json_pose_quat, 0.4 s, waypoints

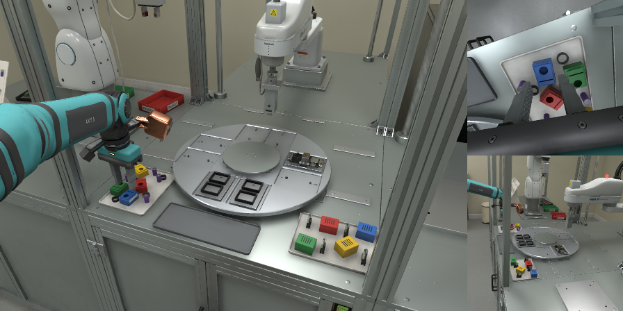R 717 -6 70, 0 0 -100, 43 90 0, 39. Base. Camera -47 -308 647, 84 0 -54, 0 -100 0
{"arm": {"position": [0.717, -0.006, 0.070], "rotation": [0.001, 0.223, 0.975, 0.001], "gripper": 0.039}, "base": [0.000, 0.000, 0.000]}

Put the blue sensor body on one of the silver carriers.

{"arm": {"position": [0.716, -0.004, 0.028], "rotation": [0.000, 0.223, 0.975, 0.001]}}
